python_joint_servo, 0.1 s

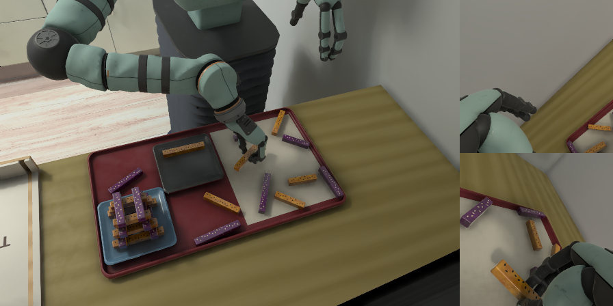R joints 61 58 -66 116 64 -68 68, 482 -125 896, 0 0 -100, 87 49 0, 10, tips 13 27 104, 17 49 105, 3 50 105. L joints 120 34 -75 91 114 -108 118, 490 -50 1186, 0 0 -100, -100 0 0, 81, tips 13 10 103, 18 -89 104, 3 -89 105. Torso joints 259. Camera 858 -378 1497, -53 28 -80, 42 91 5
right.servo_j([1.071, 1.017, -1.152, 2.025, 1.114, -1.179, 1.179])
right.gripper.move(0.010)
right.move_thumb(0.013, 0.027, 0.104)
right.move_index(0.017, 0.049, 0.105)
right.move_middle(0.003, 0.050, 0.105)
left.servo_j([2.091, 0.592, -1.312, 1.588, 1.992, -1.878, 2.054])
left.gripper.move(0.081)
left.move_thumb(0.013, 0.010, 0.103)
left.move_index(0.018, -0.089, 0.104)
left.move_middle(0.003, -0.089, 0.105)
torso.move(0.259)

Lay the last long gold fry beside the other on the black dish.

right.servo_j([1.025, 1.128, -1.124, 2.113, 1.082, -1.267, 1.401])
right.gripper.move(0.000)
right.move_thumb(0.013, 0.032, 0.102)
right.move_index(0.018, 0.045, 0.103)
right.move_middle(0.003, 0.048, 0.104)
